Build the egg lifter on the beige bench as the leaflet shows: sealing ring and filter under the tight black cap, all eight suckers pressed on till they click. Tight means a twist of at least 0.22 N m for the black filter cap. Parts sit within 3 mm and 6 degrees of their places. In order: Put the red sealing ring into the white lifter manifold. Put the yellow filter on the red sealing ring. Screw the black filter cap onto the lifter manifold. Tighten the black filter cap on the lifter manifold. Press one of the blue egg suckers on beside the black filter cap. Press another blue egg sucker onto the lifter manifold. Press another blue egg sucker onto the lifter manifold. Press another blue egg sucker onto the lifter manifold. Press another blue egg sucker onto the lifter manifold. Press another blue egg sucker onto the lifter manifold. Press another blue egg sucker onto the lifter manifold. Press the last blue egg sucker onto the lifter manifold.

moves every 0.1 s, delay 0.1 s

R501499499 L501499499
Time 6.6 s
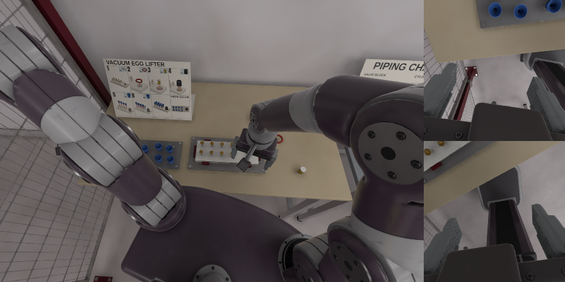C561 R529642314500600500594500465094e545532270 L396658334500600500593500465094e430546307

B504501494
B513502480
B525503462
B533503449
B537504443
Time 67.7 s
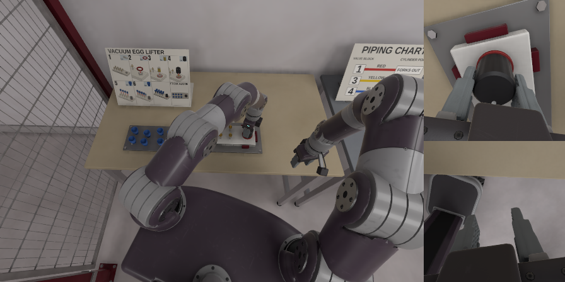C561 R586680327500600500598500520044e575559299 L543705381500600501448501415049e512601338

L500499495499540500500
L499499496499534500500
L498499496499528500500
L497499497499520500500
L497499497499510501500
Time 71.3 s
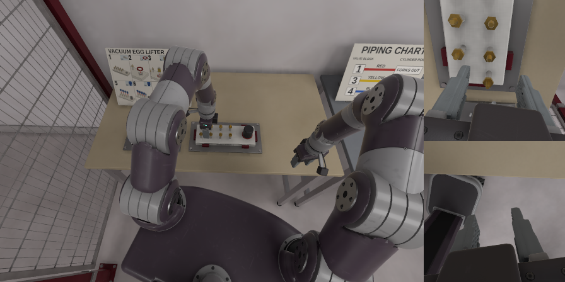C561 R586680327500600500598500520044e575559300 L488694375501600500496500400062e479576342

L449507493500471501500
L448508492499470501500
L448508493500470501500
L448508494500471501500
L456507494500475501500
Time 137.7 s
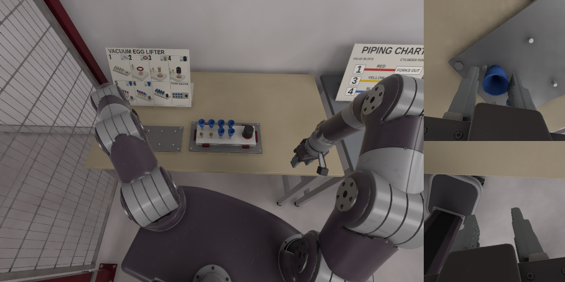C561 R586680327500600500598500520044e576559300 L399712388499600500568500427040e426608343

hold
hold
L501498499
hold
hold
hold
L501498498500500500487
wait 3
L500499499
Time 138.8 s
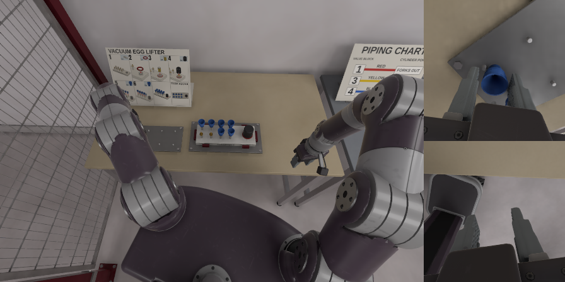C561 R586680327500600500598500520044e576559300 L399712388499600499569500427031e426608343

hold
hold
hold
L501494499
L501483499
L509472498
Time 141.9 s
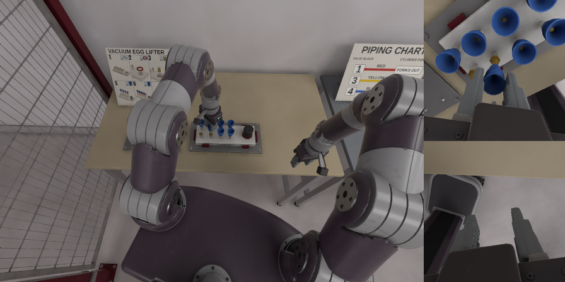C561 R586680327500600500598500520044e575559300 L497689377500600500568500427028e486574340

hold
L499500499
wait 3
L500503499
L500507498
L500509498
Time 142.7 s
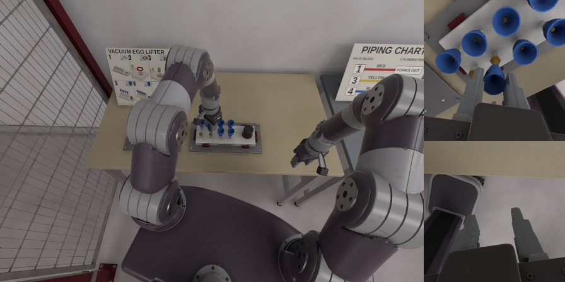C561 R586680327500600500598500520044e575559300 L497689378500600500568500427028e486574341

L500509499
L500508499501499500497
L500506499
L499504499500500500505
L499503499
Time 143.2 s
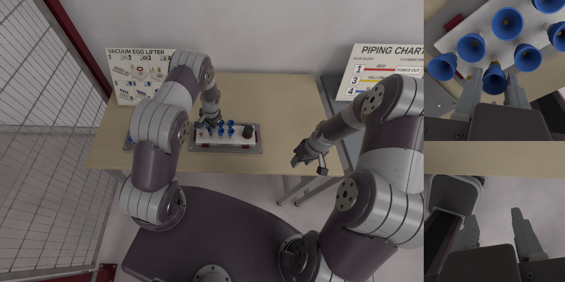C561 R586680327500600500598500520044e575559300 L497695377500600500569500428031e486578342

L500502499
L500502499
L500505499
L499508499
L499509499
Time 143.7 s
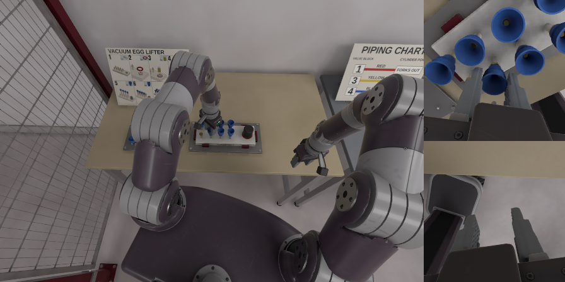C561 R586680327500600500598500520044e575559300 L497697377500600500569500427031e486580343

L499511499
L499511498
L499509499
hold
hold
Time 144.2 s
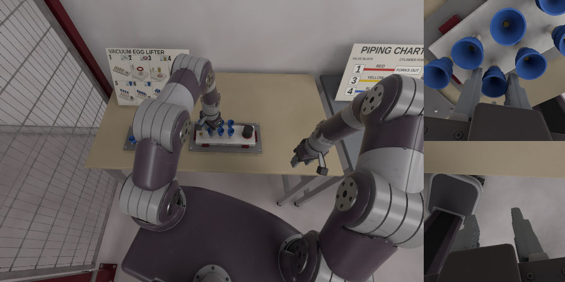C561 R586681328500600500598500520044e575559301 L497699378500600500569500428032e487582344

R499499500 L498501499
L498497499
L499496499
hold
hold
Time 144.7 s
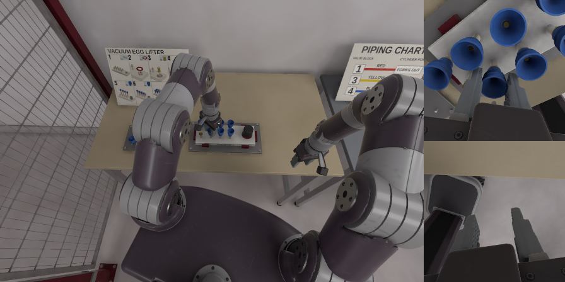C561 R586680327500600500598500520044e575559299 L497698377500600500569500428031e486581342

hold
hold
L500499499
hold
hold
hold
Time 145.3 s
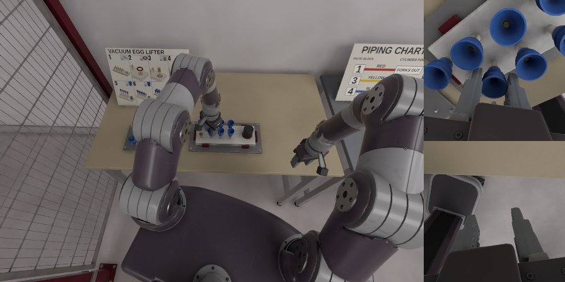C561 R586680327500600500598500520044e575559300 L497699377500600500569500428031e487582343

L499499499500500500510
L499499499500500500508
hold
hold
L500498499
L500489499
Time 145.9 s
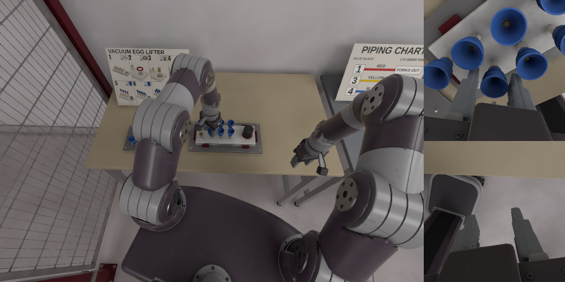C561 R586680327500600500598500520044e575559300 L497698377500600500569500428039e487581343

L499477499
L493465499
L484459499
L470471498
L456490498
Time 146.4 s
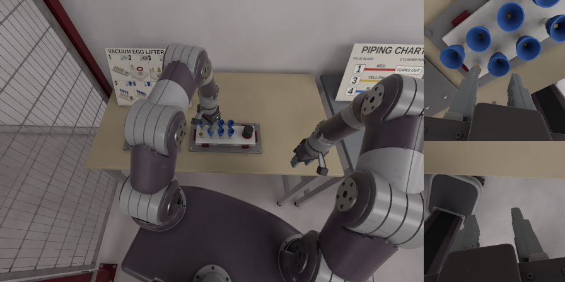C561 R586680327500600500598500520044e575559300 L493684377500600500569500427039e481568339

L449504498
L447509498
L447510498
L446511497
L447511497
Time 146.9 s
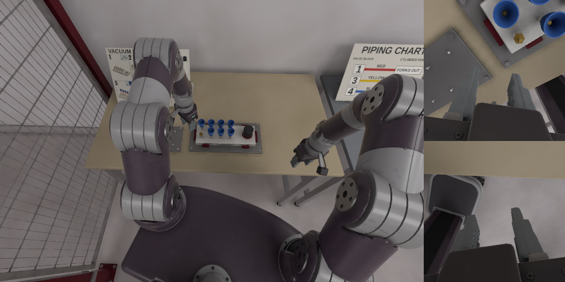C561 R586680327500600500598500520044e575559300 L466686377500600500569500428039e464570341

L448510498
L447510498
L447511498
L447511497
L446510498
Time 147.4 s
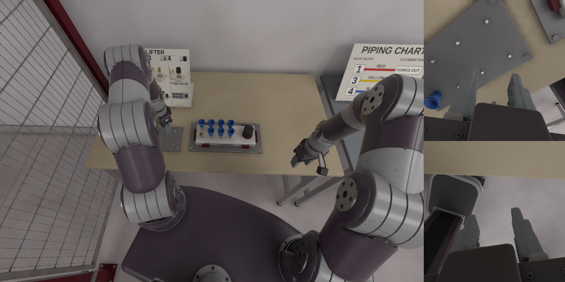C561 R586680327500600500598500520044e575559300 L442692376500600499569499427039e450575341

L448510498501501501500
L448511498
L448510498
L448510497
L456508497
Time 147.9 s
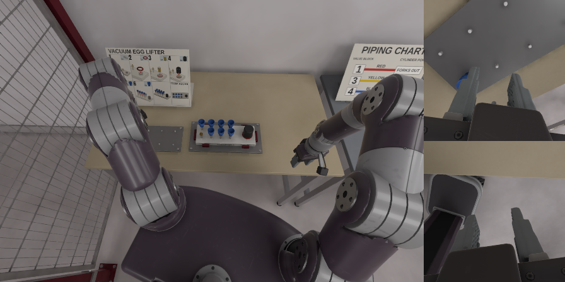C561 R586680327500600500598500520044e576559300 L411698375500600500568500427039e429586339

L467506498
L482503499
L493501499
hold
hold
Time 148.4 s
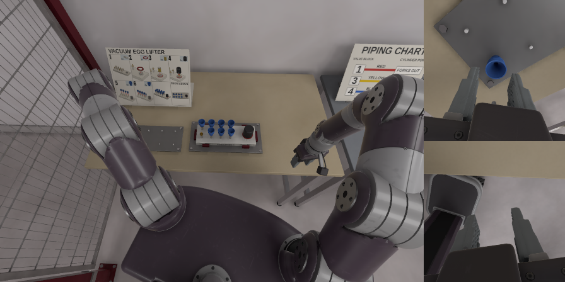C561 R586680328500600500598500520044e576559300 L399701375500600500568500427039e425590338

hold
hold
L500509497
L500518495
L500520495
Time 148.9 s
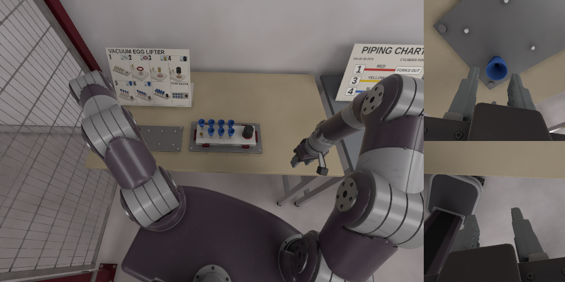C561 R586680328500600500598500520044e576559300 L399705374499600500568500427039e424593338

L500514498
L501512499
L501511499
L501507499
hold
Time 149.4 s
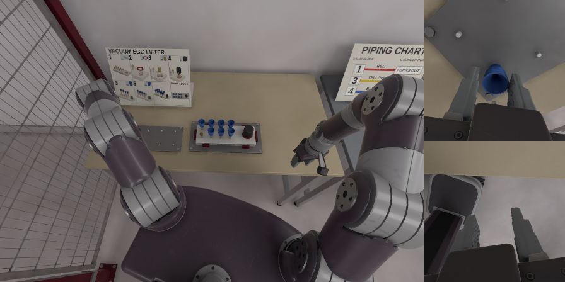C561 R586680327500600500598500520044e576559300 L399712374499600500568500427039e423599339

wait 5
L501498499
hold
hold
hold
L500499499500500500488
hold
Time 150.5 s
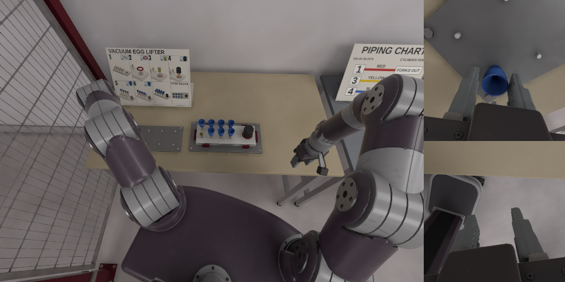C561 R586680328500600500598500520044e576559300 L399712374499600500568500427039e423599339

hold
L501499499500500500497
hold
hold
L501493498
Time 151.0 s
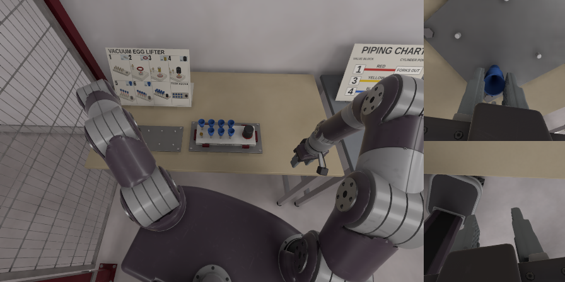C561 R586680328500600500598500520044e576559300 L399712374499600500568500427027e423599339

L501483498
L509472499
L523466500
L537470500
L547481501
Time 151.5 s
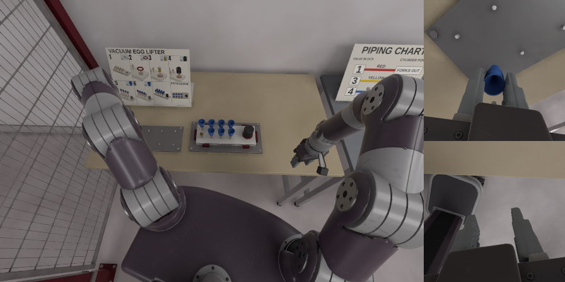C561 R586680328500600500598500520044e576559300 L408699375499600500568501427027e429585339

L553489501
L554493501
L554493501
L555492501
L554492500
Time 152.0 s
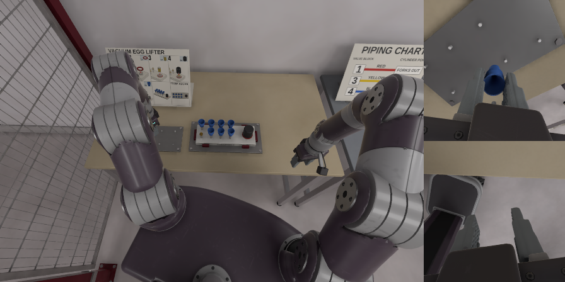C561 R586680327500600500598500520044e575559300 L435695376499600500568501427027e446577342

L555492501
L555493501
L554493501
L554493501
L555493501
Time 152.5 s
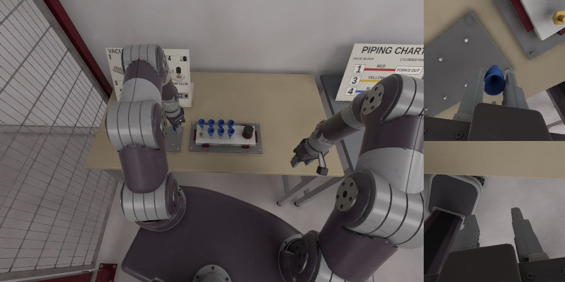C561 R586680327500600500598500520044e575559300 L461691377499600500568501427027e461574342

L550494501
L543494501
L534495500
L524497500
L514498499
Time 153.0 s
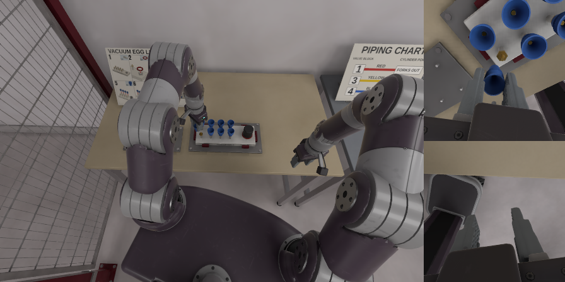C561 R586680327500600500598500520044e575559300 L484689378499600500568501427027e477572341

L506499499
hold
hold
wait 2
L500503499
L500508499
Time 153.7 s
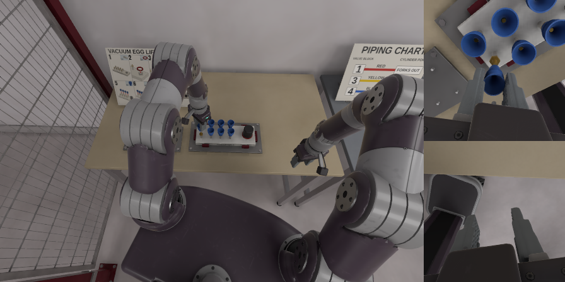C561 R586680327500600500598500520044e575559300 L485689378500600500568500427027e478573341

L500510498
L500509498
L500508499
L500506500
L500504499
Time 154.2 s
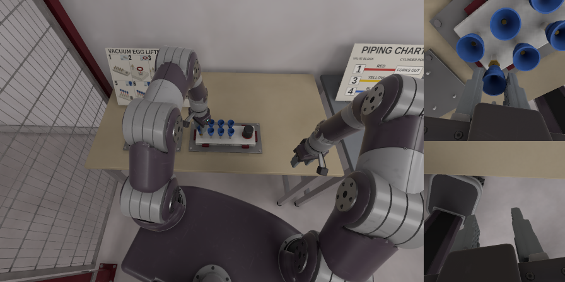C561 R586680327500600500598500520044e575559300 L486694378500600500568500427030e479577343

L500502499
L500502499
L499502499
L500505499
L500507499
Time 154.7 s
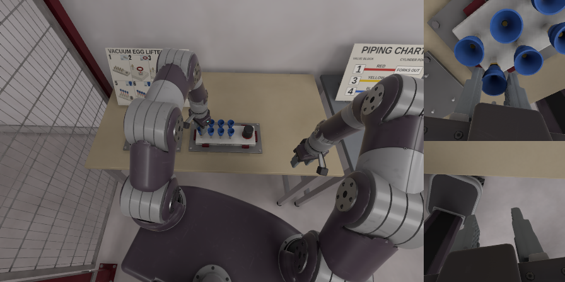C561 R586680327500600500598500520044e575559300 L485696378500600500568500427031e479579344

L500509499
L499511499
hold
hold
hold
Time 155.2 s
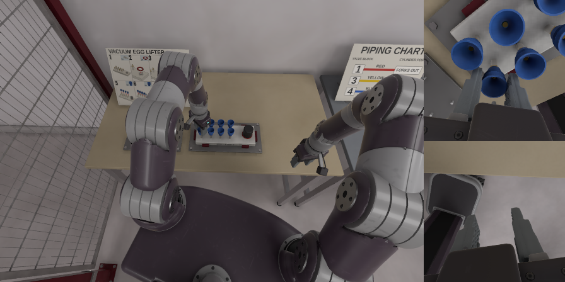C561 R586680328500600500598500520044e575559301 L485698379500600500568500427032e479581346

hold
L499501499
L499497499
hold
hold
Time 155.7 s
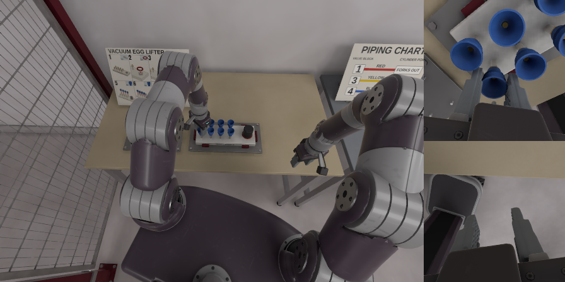C561 R586680328500600500598500520044e575559299 L485698378500600500568500427032e479580344

hold
hold
hold
L500496500500499500510
L500496500500499500508
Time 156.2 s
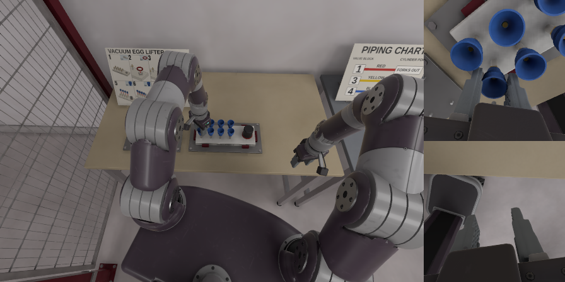C561 R586680327500600500598500520044e575559299 L485698378500600500568500427033e479580344

L499497499500500500500
hold
L500498499
L501488499
L501475499
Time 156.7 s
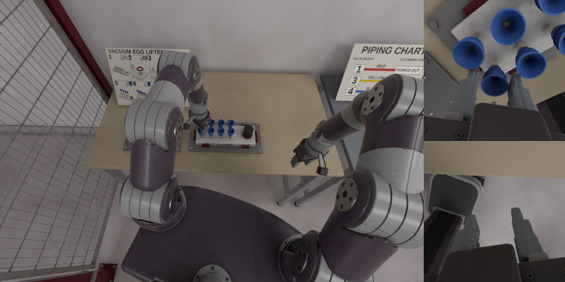C561 R586680327500600500598500520044e575559300 L485697378500600500569500427040e479578343

L500459499
L500450499
L500455498
L500466498
L500481499
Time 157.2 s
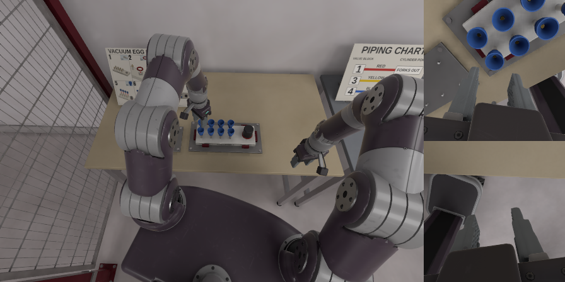C561 R586680328500600500598500520044e575559300 L486676378500600500569500427040e477562336

hold
hold
hold
hold
hold
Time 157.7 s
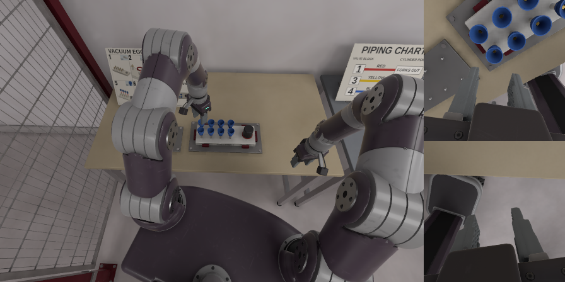C561 R586680327500600500598500520044e575559300 L486673378500600500569500427040e477562335

hold
hold
L499500499
hold
hold
hold
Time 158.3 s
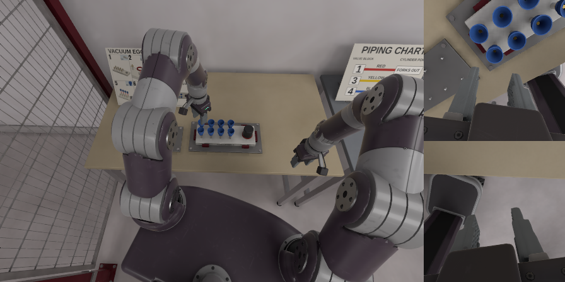C561 R586680327500600500598500520044e575559300 L485673378500600500569500427040e477562335

hold
hold
hold
hold
hold
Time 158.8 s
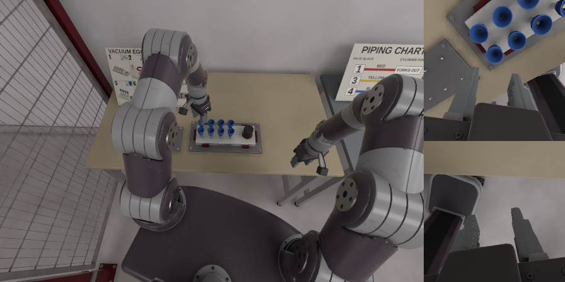C561 R586680327500600500598500520044e575559300 L485673378500600500569500427040e477562335

hold
hold
hold
hold
hold
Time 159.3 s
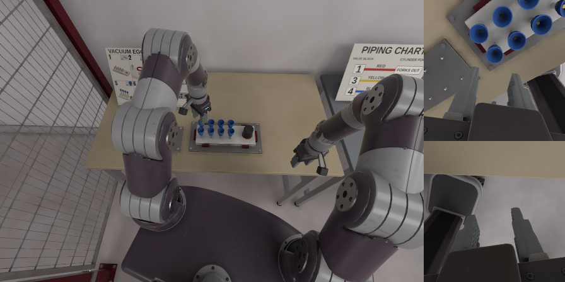C561 R586680327500600500598500520044e575559300 L485673378500600500569500427040e477562335

done
